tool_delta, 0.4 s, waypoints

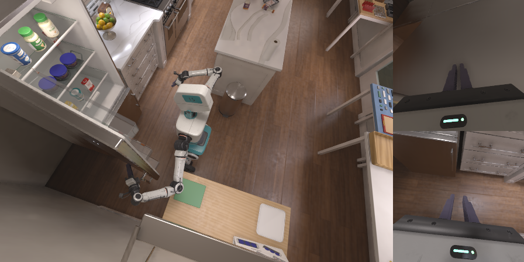R -131 1484 1134, -50 85 18, 34 0 94, 26. L -392 1243 219, -42 32 85, -17 -95 28, 10. Base. Camera 1704, 7 92 38, 100 -8 0

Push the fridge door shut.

R500501501500500500500 L438527582518479512501 B500500500
